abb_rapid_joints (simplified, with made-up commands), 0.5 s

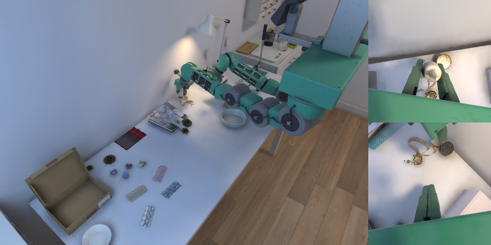R joints -12 10 53 48 160 102 101, 637 -51 75, 39 29 -87, 84 -51 21, 0. L joints -14 62 11 17 163 74 152, 768 35 43, 42 -16 -89, -34 -94 0, 31. Torso joints 234. Base. Camera -134 1065 993, 48 -57 -67, -76 -65 1
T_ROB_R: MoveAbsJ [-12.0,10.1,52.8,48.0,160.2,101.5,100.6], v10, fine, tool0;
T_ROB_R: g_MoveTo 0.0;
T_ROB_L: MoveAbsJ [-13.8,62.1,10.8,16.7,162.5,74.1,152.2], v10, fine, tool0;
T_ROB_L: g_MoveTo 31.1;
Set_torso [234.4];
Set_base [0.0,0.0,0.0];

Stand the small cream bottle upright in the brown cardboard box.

T_ROB_R: MoveAbsJ [-12.1,11.3,49.8,50.5,159.7,102.4,100.4], v30, fine, tool0;
T_ROB_L: MoveAbsJ [-12.5,53.6,22.5,17.6,161.3,79.2,149.2], v100, fine, tool0;
T_ROB_L: g_MoveTo 26.3;
Set_torso [233.1];
Set_base [0.0,-0.1,0.0];
